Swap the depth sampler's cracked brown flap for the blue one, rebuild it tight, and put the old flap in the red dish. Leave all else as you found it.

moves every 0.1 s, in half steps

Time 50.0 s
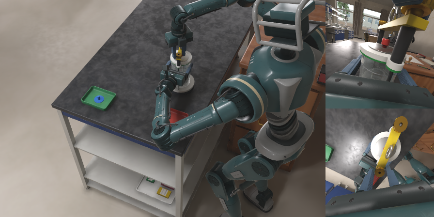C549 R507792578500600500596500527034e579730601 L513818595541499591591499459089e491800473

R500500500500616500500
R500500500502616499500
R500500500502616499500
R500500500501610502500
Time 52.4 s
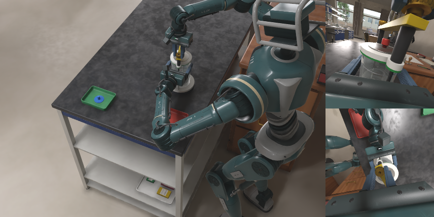C549 R507792578499600500406499533024e577741607 L513818595541499591591499459089e491800473

R501500502500382497500
R500500503500384497500
R500500503499384498500
R500500503499382498500
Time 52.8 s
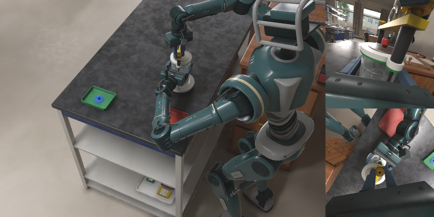C549 R507792578500600500415500447024e576745608 L513818595541499591591499459089e491800473

R500500503500382500500
R498500501500392500500
R498498501500434500500
R498494501500478500500
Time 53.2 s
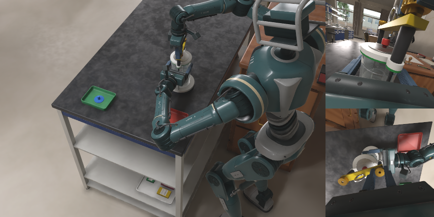C549 R507792578500600500473500404024e576747608 L513818595541499591591499459089e491800473

hold
hold
hold
R500492500
R500484500
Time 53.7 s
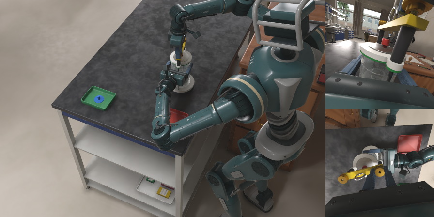C549 R507791578500600500474500403024e576746608 L513818595541499591591499459089e491800473

R500470500
R502460503
R512462516500508500500
R525470534500518500500e526476526
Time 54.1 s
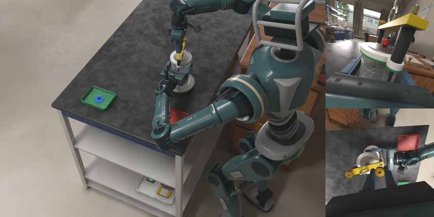C549 R508783580500600500472500404024e577743608 L513818595541499591591499459089e491800473

R541482554500528500500
R553494570500536500500
R561502579500542500500
R562508581502546499500
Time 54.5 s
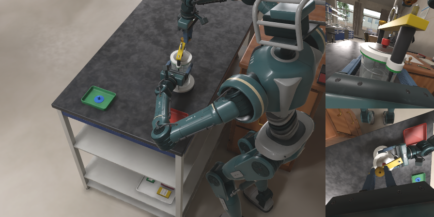C549 R519781595499600500448500415024e589740621 L513818595541499591591499459089e491800473

R560518578500552497500
R557530575499558498500
R555542569500564500500
R552554566502570499500
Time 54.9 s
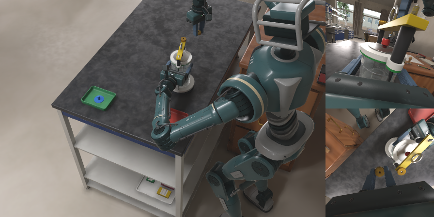C549 R532788611500600500416500446024e604743633 L513818595541499591591499459089e491800472

R547566562502574499500e557520533
R542576556500578500500e554524529
R539582548500582500500e544528523
R534586542502584499500
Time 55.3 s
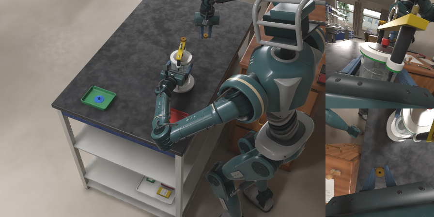C549 R542804624500600500400500503024e615749639 L513818595541499591591499459089e491800472

R525588534503584500500
R520594525501584502500
R514598514500586500500
R508602507500588500500
